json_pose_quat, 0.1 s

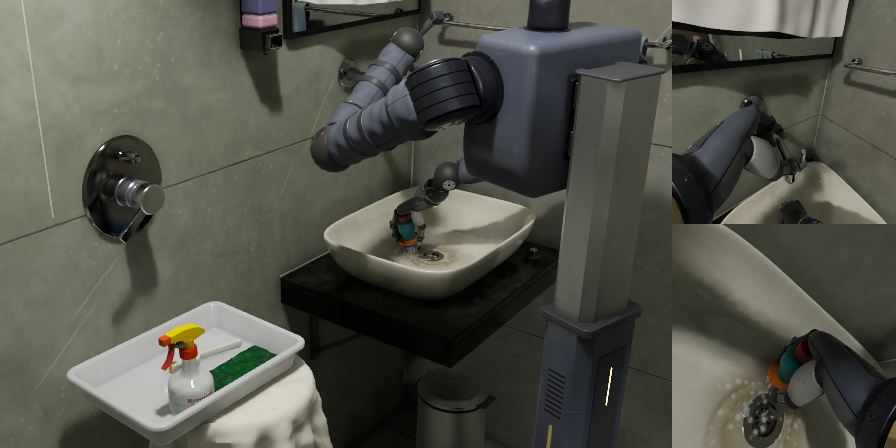R 579 -154 773, 0 0 -100, 96 28 0, 47, tips 16 15 124, 21 75 125, 4 78 125, -13 72 121, -28 75 109. L 574 -137 1212, 22 -64 -74, -97 -3 -26, 20, tips 15 -23 124, 16 -72 126, 6 -43 74, -10 -40 66, -22 -39 59. Base. Camera -911 1148 1622, 75 -54 -38, -58 -81 0
{"right": {"position": [0.579, -0.154, 0.773], "rotation": [0.001, -0.599, -0.801, 0.001], "gripper": 0.047, "thumb": [0.016, 0.015, 0.124], "index": [0.021, 0.075, 0.125], "middle": [0.004, 0.078, 0.125], "ring": [-0.013, 0.072, 0.121], "little": [-0.028, 0.075, 0.109]}, "left": {"position": [0.574, -0.137, 1.212], "rotation": [0.149, 0.637, -0.681, 0.329], "gripper": 0.020, "thumb": [0.015, -0.023, 0.124], "index": [0.016, -0.072, 0.126], "middle": [0.006, -0.043, 0.074], "ring": [-0.010, -0.040, 0.066], "little": [-0.022, -0.039, 0.059]}, "base": [0.000, 0.000, 0.000]}

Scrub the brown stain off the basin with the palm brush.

{"right": {"position": [0.570, -0.154, 0.772], "rotation": [-0.001, -0.600, -0.800, 0.000], "gripper": 0.032, "thumb": [0.016, 0.042, 0.118], "index": [0.021, 0.062, 0.122], "middle": [0.004, 0.071, 0.124], "ring": [-0.013, 0.071, 0.121]}, "left": {"position": [0.574, -0.138, 1.212], "gripper": 0.019, "index": [0.015, -0.071, 0.126], "little": [-0.021, -0.039, 0.059]}}
